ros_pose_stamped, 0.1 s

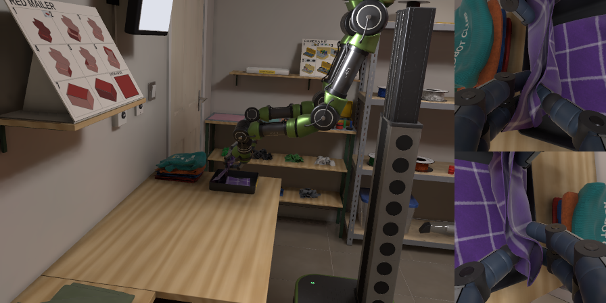R 597 -84 115, 59 43 -69, 76 1 65, 0, tips 0 -5 147, 12 5 148, -12 5 147. L 591 8 114, 56 -54 -63, -75 -2 -66, 0, tips 0 6 146, 12 -4 147, -12 -4 148. Base. Camera 302 1810 678, 16 -95 -27, -98 -18 4
right_pose: {position: {x: 0.5967, y: -0.0837, z: 0.1150}, orientation: {x: 0.589, y: 0.705, z: 0.384, w: 0.096}}
right_gripper: {position: 0.0000}
right_thumb: {thumb_x: 0.0000, thumb_y: -0.0053, thumb_z: 0.1466}
right_index: {index_x: 0.0115, index_y: 0.0050, index_z: 0.1478}
right_middle: {middle_x: -0.0115, middle_y: 0.0045, middle_z: 0.1475}
left_pose: {position: {x: 0.5911, y: 0.0079, z: 0.1138}, orientation: {x: -0.571, y: 0.700, z: -0.426, w: 0.052}}
left_gripper: {position: 0.0000}
left_thumb: {thumb_x: 0.0000, thumb_y: 0.0063, thumb_z: 0.1459}
left_index: {index_x: 0.0115, index_y: -0.0043, index_z: 0.1469}
left_middle: {middle_x: -0.0115, middle_y: -0.0038, middle_z: 0.1479}
base: {forward: 0.0000, left: 0.0000, turn_left: 0.000}

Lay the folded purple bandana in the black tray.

right_pose: {position: {x: 0.5856, y: -0.0830, z: 0.1060}, orientation: {x: 0.595, y: 0.705, z: 0.377, w: 0.085}}
right_thumb: {thumb_x: 0.0000, thumb_y: 0.0204, thumb_z: 0.1314}
right_index: {index_x: 0.0115, index_y: -0.0155, index_z: 0.1371}
right_middle: {middle_x: -0.0115, middle_y: -0.0155, middle_z: 0.1370}
left_pose: {position: {x: 0.5780, y: 0.0081, z: 0.1049}, orientation: {x: -0.575, y: 0.700, z: -0.420, w: 0.044}}
left_thumb: {thumb_x: 0.0000, thumb_y: -0.0172, thumb_z: 0.1323}
left_index: {index_x: 0.0115, index_y: 0.0132, index_z: 0.1377}
left_middle: {middle_x: -0.0115, middle_y: 0.0174, middle_z: 0.1367}
base: {forward: 0.0000, left: 0.0001, turn_left: 0.000}
